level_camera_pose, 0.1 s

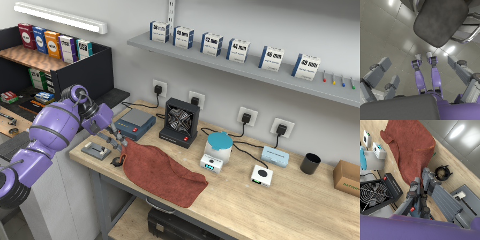R -166 651 736, 61 79 0, -79 61 -2, 1. L -1073 647 649, 0 100 0, 94 0 33, 128. Camera 1621, 5 58 81, 100 -9 0
R459663434561579500421561498001 L232662412500600500594500533128

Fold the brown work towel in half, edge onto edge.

R459661434570571495429570503006
